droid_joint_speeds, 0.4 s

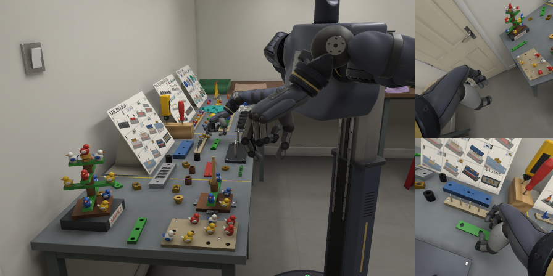R joints -47 30 56 88 90 -55 -26, 204 -613 842, 18 34 -93, 88 -47 0, 18, tips 17 23 107, 17 70 107, 6 44 75, -10 40 66, -22 39 60. L joints 95 96 -83 127 88 -64 15, 419 369 1132, 0 0 -100, -96 29 0, 28, tips 14 -25 125, 23 -68 125, 6 -68 125, -10 -40 66, -21 -39 60. Torso joints 771. Base. Camera 717 947 1374, -27 -91 -31, -95 30 -3

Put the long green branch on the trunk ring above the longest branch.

[0.01, 0.01, -0.01, -0.03, 0.01, 0.00, -0.02, 0.81, 0.000, 0.000, 0.000, 0.000, 0.000, 0.000, 0.000, 0.000, 0.000, 0.000, 0.000, 0.000, 0.000, 0.000, 0.000, 0.00, 0.00, 0.00, 0.01, 0.00, 0.00, 0.01, 0.71, 0.000, 0.000, 0.000, 0.000, 0.000, 0.000, 0.000, 0.000, 0.000, 0.000, 0.000, 0.000, 0.000, 0.000, 0.000, 0.000, 0.000, 0.000, 0.000]
